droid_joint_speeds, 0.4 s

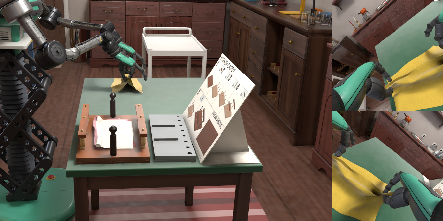R joints 30 7 -55 87 -3 -75 57, 464 44 823, 0 3 -100, 100 -1 0, 39, tips 13 37 125, 21 49 121, 4 132 118, -10 38 59, -21 37 55. L joints 17 45 -34 101 26 -57 38, 478 235 823, 0 -5 -100, -100 1 0, 49, tips 11 -30 124, 20 -56 123, 4 -131 118, -10 -38 58, -21 -37 55. Torso joints 323. Base. Camera 371 -1967 1406, 13 93 -34, 99 -13 3

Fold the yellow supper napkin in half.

[0.00, 0.00, 0.00, 0.00, 0.00, 0.00, 0.00, 0.76, 0.000, 0.000, 0.000, 0.000, 0.000, 0.000, 0.000, 0.000, 0.000, 0.000, 0.000, 0.000, 0.000, 0.000, 0.000, 0.00, 0.00, 0.00, 0.00, 0.00, 0.00, 0.00, 0.31, 0.000, 0.008, -0.001, 0.003, -0.036, 0.006, 0.000, 0.000, 0.000, 0.000, 0.000, 0.000, 0.000, 0.000, 0.000, 0.000, 0.000, 0.000, 0.000]
